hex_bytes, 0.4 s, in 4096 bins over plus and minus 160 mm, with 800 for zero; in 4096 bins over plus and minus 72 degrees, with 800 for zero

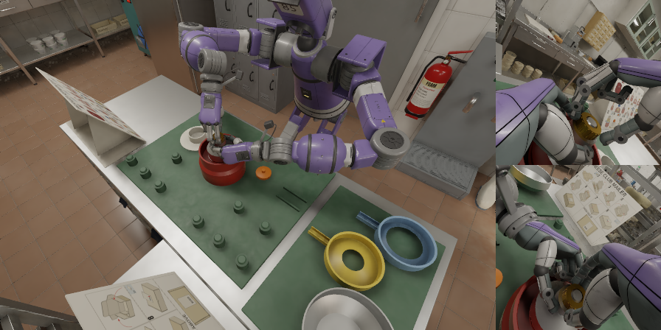R -118 542 584, 0 100 1, -15 1 -99, 37, tips 15 21 124, 24 73 126, 6 73 125, -10 43 56. L -116 567 578, -57 29 77, 80 0 59, 25, tips 15 -19 124, 15 -73 125, 6 -45 63, -10 -43 56. Base. Camera 1585, -3 77 64, 100 4 0

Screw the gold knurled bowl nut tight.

7FE8077FC7FE7FB3778D78008008007F48038008008008008007E186C800800800800800800E40800800800800800800800800800800800800800800800
